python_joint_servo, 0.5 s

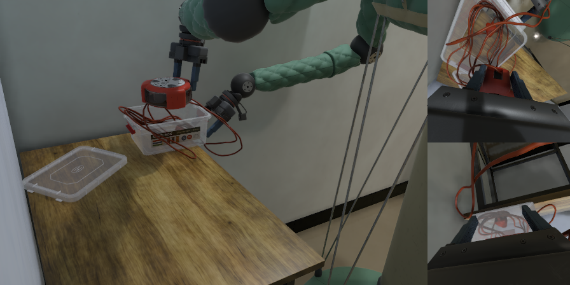R joints -18 29 -9 105 35 -32 -14, 586 -329 784, 71 30 -64, -38 92 1, 96. L joints 63 1 -95 85 56 -93 -42, 645 -246 964, 13 18 -98, -78 63 1, 54. Torso joints 945. Camera 657 898 1326, -8 -90 -44, -100 8 3
right.servo_j([-0.314, 0.505, -0.157, 1.831, 0.614, -0.554, -0.246])
right.gripper.move(0.096)
left.servo_j([1.107, 0.014, -1.658, 1.485, 0.971, -1.616, -0.728])
left.gripper.move(0.054)
torso.move(0.945)

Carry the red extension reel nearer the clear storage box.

right.servo_j([-0.262, 0.487, -0.187, 1.807, 0.605, -0.578, -0.249])
left.servo_j([1.030, 0.068, -1.535, 1.439, 0.995, -1.718, -0.208])
left.gripper.move(0.030)
